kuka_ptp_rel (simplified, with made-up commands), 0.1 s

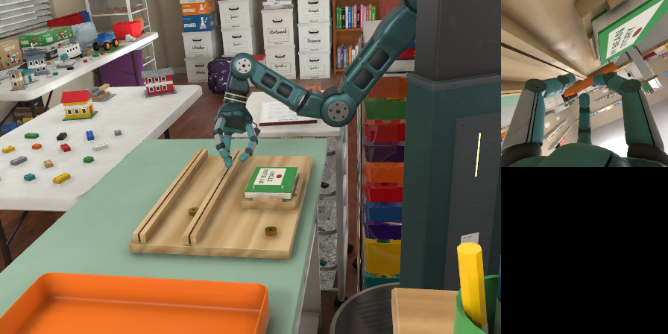R joints -72 31 94 17 -107 -101, 80 493 867, -77 24 -59, -64 -26 72, 33, tips 0 -25 152, 21 12 152, -22 13 153. Torso joints 576. Base. Camera -1093 686 1340, 90 -18 -39, -23 -97 -8

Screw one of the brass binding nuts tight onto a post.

PTP_REL {A1 -1.91, A2 1.70, A3 -1.29, A4 -2.77, A5 0.50, A6 -2.34}
GRIP(33.3)
